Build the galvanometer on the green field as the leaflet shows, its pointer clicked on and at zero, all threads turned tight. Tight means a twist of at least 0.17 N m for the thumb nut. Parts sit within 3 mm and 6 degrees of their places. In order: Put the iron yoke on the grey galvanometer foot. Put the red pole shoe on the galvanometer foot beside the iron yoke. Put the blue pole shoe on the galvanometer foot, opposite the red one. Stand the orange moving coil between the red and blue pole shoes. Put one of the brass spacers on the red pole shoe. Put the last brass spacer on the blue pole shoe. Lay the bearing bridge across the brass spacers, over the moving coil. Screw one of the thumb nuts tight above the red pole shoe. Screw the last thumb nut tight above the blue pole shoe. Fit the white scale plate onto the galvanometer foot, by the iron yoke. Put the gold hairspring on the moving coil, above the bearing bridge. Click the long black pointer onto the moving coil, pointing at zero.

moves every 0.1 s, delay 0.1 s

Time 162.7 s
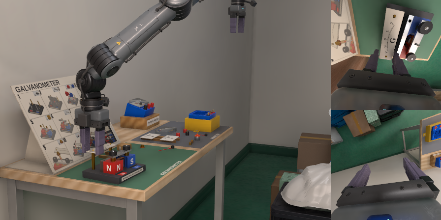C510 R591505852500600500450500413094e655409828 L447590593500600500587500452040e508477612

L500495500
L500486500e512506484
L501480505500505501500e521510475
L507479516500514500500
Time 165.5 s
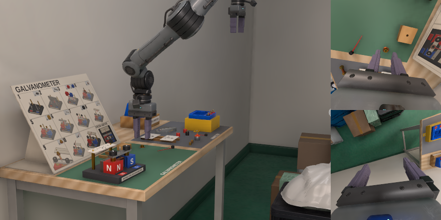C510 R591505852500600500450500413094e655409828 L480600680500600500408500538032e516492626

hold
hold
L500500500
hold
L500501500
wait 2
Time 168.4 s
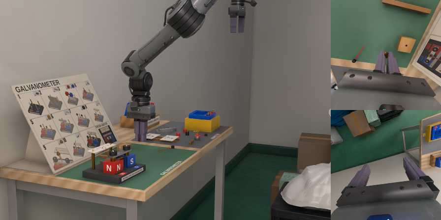C510 R591505852500600500450500413094e655409828 L479599671499600500408499540011e517490619

L492485453
L493486452500502500500
L492485452
L492486451500502500500
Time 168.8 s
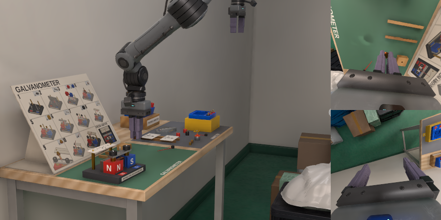C510 R591505852500600500450500413094e655409828 L476592650500600500409500542011e517482603

L492486451
L492486452500502500500
L492485452
L492486452500502500500
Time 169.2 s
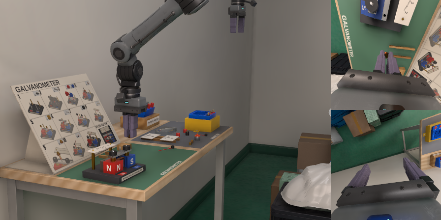C510 R591505852500600500450500413094e655409828 L472586629500600500410500545011e519473591

L492487452
L493489453500501500500
L493492455500501500500
L494498463500501500500
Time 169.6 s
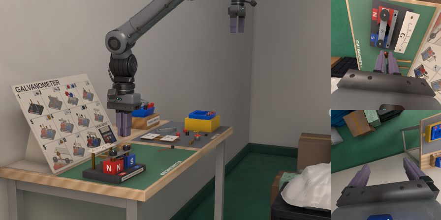C510 R591505852500600500450500413094e655409828 L469580608500600500411500547011e521463583

L496505474
L498511486
L500512496
L500507500
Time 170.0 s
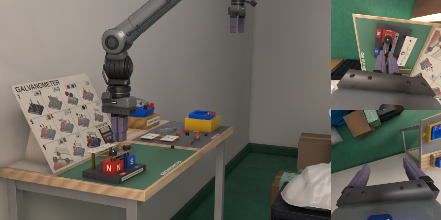C510 R591505852500600500450500413094e655409828 L467581596500600500412500547011e521463582

L500502500
hold
L500500500500501500500
hold
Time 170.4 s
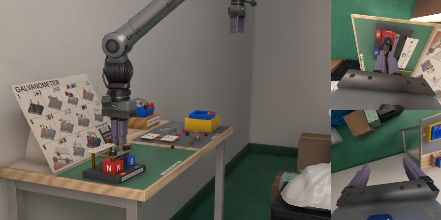C510 R591505852500600500450500413094e655409828 L467584595500600500412500547011e521464583

L500500500
hold
L500502501
L500505500
L500506500
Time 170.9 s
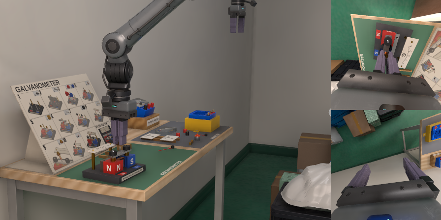C510 R591505852500600500450500413094e655409828 L467584595500600500412500548011e521464583

L500505501
hold
L500501500
hold
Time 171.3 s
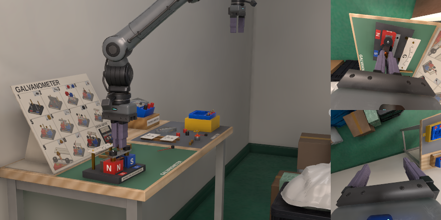C510 R591505852500600500450500413094e655409828 L467586596500600500412500548011e521466584

hold
L500503500
L500506500
L500507500
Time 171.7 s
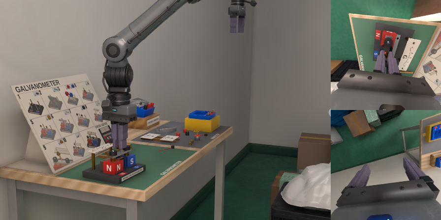C510 R591505852500600500450500413094e655409828 L467587595500600500412500548011e521466584

L500507500
L500505500
L500502500500500500510
L500501500500500500507
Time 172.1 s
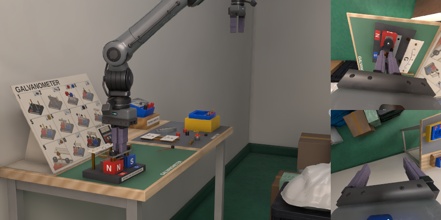C510 R591505852500600500450500413094e655409828 L467589595500600500412500548011e521468586

hold
hold
L500498500
L500491500
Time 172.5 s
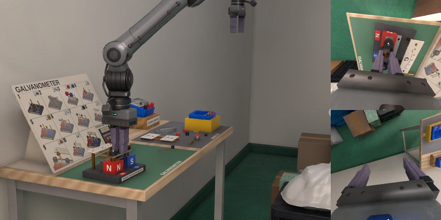C510 R591505852500600500450500413094e655409828 L467590595500600500412500548018e521469586

L501483501500500500514
L505480510500501500500
L511482522500502500500
L518491534500504500500
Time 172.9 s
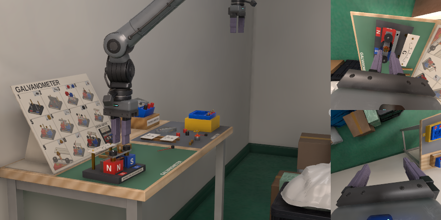C510 R591505852500600500450500413094e655409828 L469583599500600500413500549030e521464582

L522500542500505500500
L524506546500506499500
L524509546500507499500
L523509546500507500500
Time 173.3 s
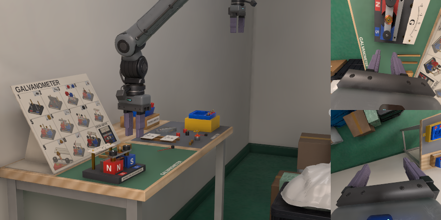C510 R591505852500600500450500413094e655409828 L478583617500600500417500556032e522464581

L524509546500507500500
L524510546501507500500e498517515
L523510545501507500500
L523509545500508500500
